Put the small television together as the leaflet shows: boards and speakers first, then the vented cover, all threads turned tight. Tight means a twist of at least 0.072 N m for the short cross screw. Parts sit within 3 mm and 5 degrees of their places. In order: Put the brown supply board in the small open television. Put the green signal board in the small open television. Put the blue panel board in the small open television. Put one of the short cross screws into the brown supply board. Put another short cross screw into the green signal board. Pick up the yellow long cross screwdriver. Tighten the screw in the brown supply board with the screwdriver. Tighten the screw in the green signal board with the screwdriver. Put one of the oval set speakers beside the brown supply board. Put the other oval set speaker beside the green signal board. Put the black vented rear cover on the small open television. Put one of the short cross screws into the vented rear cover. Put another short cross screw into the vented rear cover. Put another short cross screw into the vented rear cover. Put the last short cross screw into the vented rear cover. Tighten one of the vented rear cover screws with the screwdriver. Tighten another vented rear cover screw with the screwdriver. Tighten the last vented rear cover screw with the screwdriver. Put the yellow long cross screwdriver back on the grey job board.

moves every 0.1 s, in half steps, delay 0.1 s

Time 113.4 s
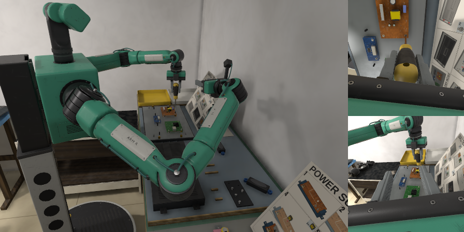C526 R530578491459514590591500542049e502611375 L502625582501600500599499488033e418583621

L497504500500626500500
L497504500500626500500
L497504500501624501500
L497504500501626501500
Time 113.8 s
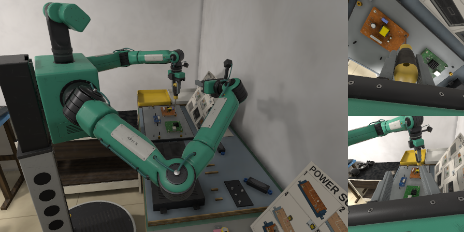C526 R529577491459514590591500542049e502611375 L503625582501600499553499415033e418583621

L497504500501626501500
L497504500501624501500
L496504502501624501500
L496504502501624501500
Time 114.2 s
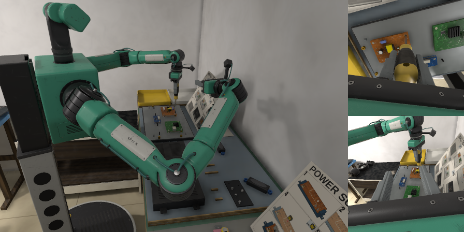C526 R529577491459514590591500542049e502611375 L503625582500600499466499406033e419583621

L494504500501626501500
L493504502501626501500
L494504503501626501500e506494497
L494504503501624501500
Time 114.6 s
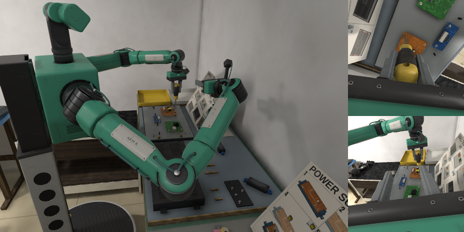C526 R530578491459514590591500542049e502611375 L503625581500600499405499468033e419583621

L494504503503624500500
L494504503503626500500
L496504504503626500500
L496504504503626500500
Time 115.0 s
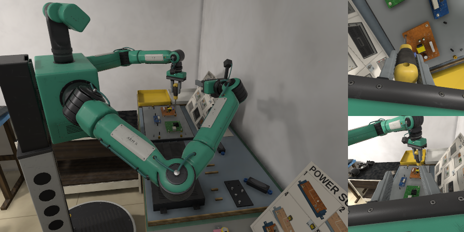C526 R529577491459514590591500542049e502611375 L502625581499600500416500554033e419582621

L496502504503616500500
L496496504503576500500
L496488504501524499500
L497488503501472499500
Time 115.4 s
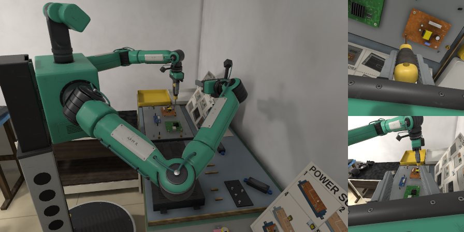C526 R530578491459514590591500542049e502611375 L502625581499600500467500594033e419582621

L497490500501434499500
L499496499500406500500
L500498500500388500500
L500500500500378500500
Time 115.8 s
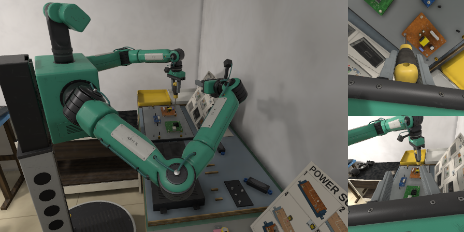C526 R529577491459515590591500542049e502611375 L502624582499600501425499566033e419581621

L499498501500376500500e501500499
L499498501499376499500
L499498501499376499500
L497498503500376500500
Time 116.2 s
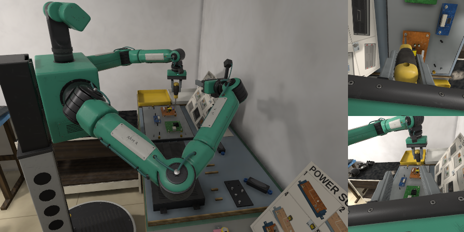C526 R530577491459514590591500542049e501610375 L503624582499600500402499483033e419581620

L497496503500376500500
L499498501500376500500
L496498502500376500500e503498500
L496498502500376500500
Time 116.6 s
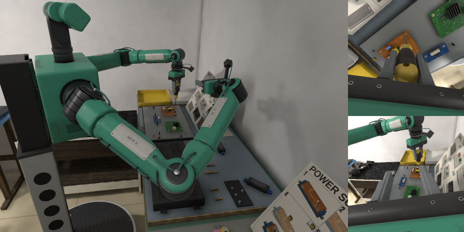C526 R530578491459515590591500542049e501610375 L503624582499600499462499407033e419582621

L497498503501376499500
L497498503500374500500
L496498502499376499500
L496498502500376500500
